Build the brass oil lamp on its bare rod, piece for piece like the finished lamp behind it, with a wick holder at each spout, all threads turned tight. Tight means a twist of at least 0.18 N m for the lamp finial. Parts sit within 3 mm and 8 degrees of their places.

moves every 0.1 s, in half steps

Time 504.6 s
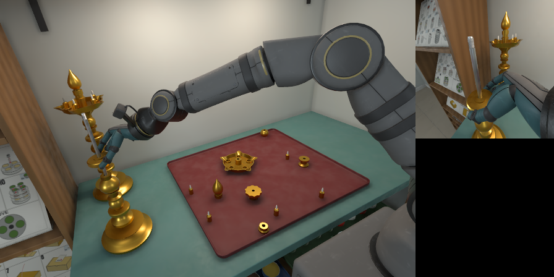C528 R427565363437564456443500582034t514507604i513569605m505538552e545516342

R503548501
R503528501
R503512501
hold
hold
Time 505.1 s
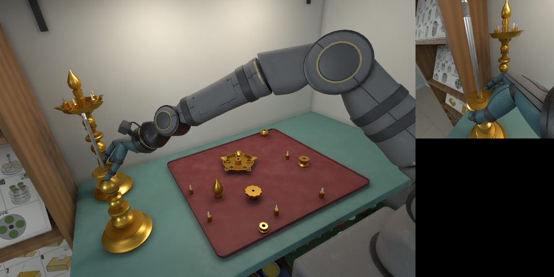C528 R427572363437564456443500582034t514506604i513569605m505538552e544518344

hold
R503498501t501510500i501490499
Rt500503500i500497500
Rt500499500i500501500
Rt500499500i500501500
Rt500498500i500502500
Rt500498500i500502500
Rt500495500i500506500m500500502
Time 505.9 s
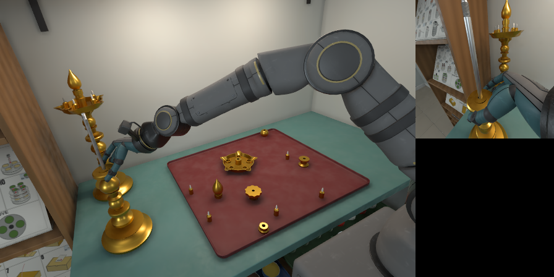C528 R427572363437564456443500582038t513504604i513572605m505538552e544518344

Rt500497500m500499505
Rt500499500
Rm500500505
Rm500500505
Rm500500505
